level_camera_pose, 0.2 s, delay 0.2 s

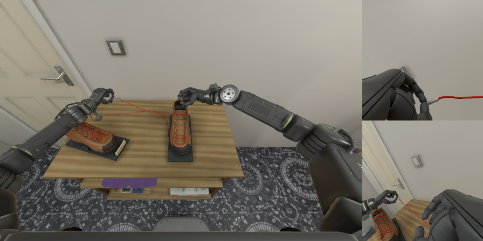R -8 382 419, -85 42 -31, -34 0 94, 6, tips 14 26 91, 15 53 92, 6 37 62, -8 34 56, -18 33 50. L -349 451 537, 29 67 68, -20 74 -64, 0, tips 15 -32 90, 16 -43 92, 6 -37 56, -8 -35 50, -18 -34 46. Base. Head 0 50. Camera 715, 0 77 64, 100 0 0
R498595355415542469466500594006t500500500i500500500m500500500r500500500l500500500 L413613384529567568480574436000t500500500i500500500m500500500r500500500l500500500 B500500500 E500500

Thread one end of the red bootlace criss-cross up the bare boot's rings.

R498595355415543469466500594006r500500499 L418612384527570566477571434001t500497498i500503498r500499499
